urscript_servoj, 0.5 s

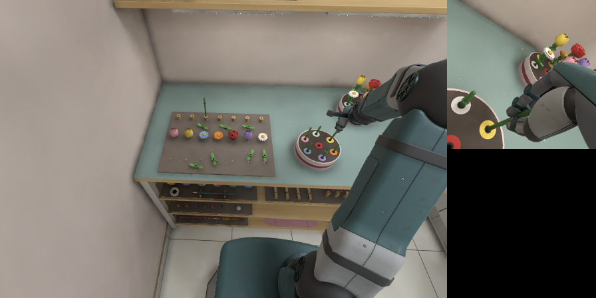R joints 20 34 106 3 0, 619 -187 138, 0 0 -100, 94 -34 0, 0, tips 15 38 124, 24 52 126, 6 54 125. Torso joints 629. Camera 11 183 790, 56 8 -82, 14 -99 0
servoj([0.3490, 0.5879, 1.8571, 0.0498, 0.0008])
rq_move(255)
set_thumb([0.015, 0.038, 0.124])
set_index([0.024, 0.052, 0.126])
set_middle([0.006, 0.054, 0.125])
set_torso([0.629])

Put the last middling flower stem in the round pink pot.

servoj([0.3405, 0.6506, 1.8687, -0.0238, 0.0006])
set_thumb([0.015, 0.040, 0.124])
set_index([0.024, 0.051, 0.126])
